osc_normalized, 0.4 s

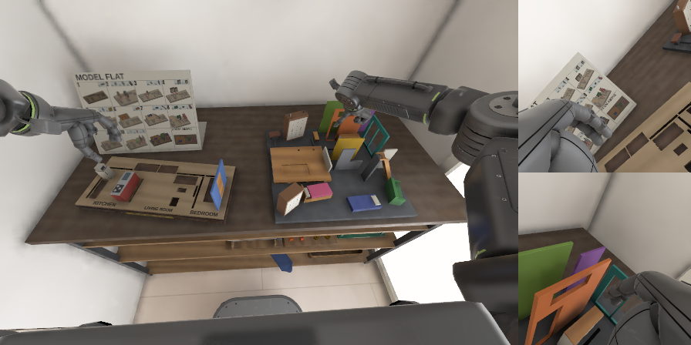R 673 -356 155, 22 6 -97, 30 -95 1, 81, tips 13 -11 103, 20 89 104, 6 89 105, -9 34 56, -18 33 50. L 442 310 293, 0 0 -100, -99 17 0, 48, tips 12 -9 104, 20 -69 106, 5 -70 105, -8 -34 56, -18 -32 50. Base. Camera 128 -4 585, 61 -4 -79, -6 -100 0

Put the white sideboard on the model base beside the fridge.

[0.092, -0.211, -0.275, 0.021, -0.028, -0.296, -0.99, 0.000, 0.000, 0.000, 0.000, 0.000, 0.000, 0.000, 0.000, 0.000, 0.000, 0.000, 0.000, 0.000, 0.000, 0.000, 0.000, 0.000, 0.000, 0.000, 0.000, 0.000, -0.19, 0.000, 0.000, 0.000, 0.000, 0.000, 0.000, 0.000, 0.000, 0.000, 0.000, 0.000, 0.000, 0.000, 0.000, 0.000, 0.000, 0.000, 0.000]
